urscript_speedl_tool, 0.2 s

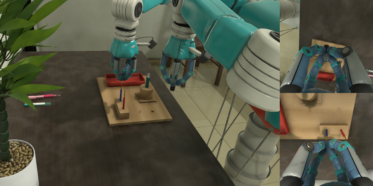R -16 384 723, 1 100 1, -49 1 -87, 1, tips 0 -7 123, 7 0 123, 0 8 123, -7 0 123. L 126 324 612, 0 100 0, -27 0 -96, 7, tips 0 11 122, 11 0 122, 0 -10 123, -10 0 123. Base. Camera 516, 5 52 85, 99 -10 0

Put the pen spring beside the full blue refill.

speedl(in_tool([0.001, -0.001, 0.023, 0.00, 0.00, 0.00]), a=5) # right
rq_move(255) # right
set_thumb([0.000, 0.000, 0.000]) # right
set_index([0.000, 0.000, 0.000]) # right
set_middle([0.000, 0.000, 0.000]) # right
set_ring([0.000, 0.000, 0.000]) # right
speedl(in_tool([0.000, 0.000, 0.000, 0.00, 0.00, 0.00]), a=5) # left
rq_move(255) # left
set_thumb([0.000, 0.000, 0.000]) # left
set_index([0.000, 0.005, 0.000]) # left
set_middle([0.000, 0.000, 0.000]) # left
set_ring([0.000, 0.000, 0.000]) # left
set_base([0.000, 0.000, 0.00])
